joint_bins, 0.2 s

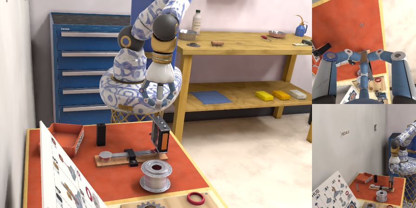R joints 100 -40 108 108 43 64 -82, 437 200 132, 1 -1 -100, 27 96 0, 18, tips 0 -17 133, 15 8 132, -14 9 133. Torso joints 509. Base. Camera 1398 366 555, -91 -16 -39, -21 97 9

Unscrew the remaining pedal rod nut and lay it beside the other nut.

149 109 135 92 137 147 158 31 128 128 128 128 128 128 128 128 128 128 128 128 128
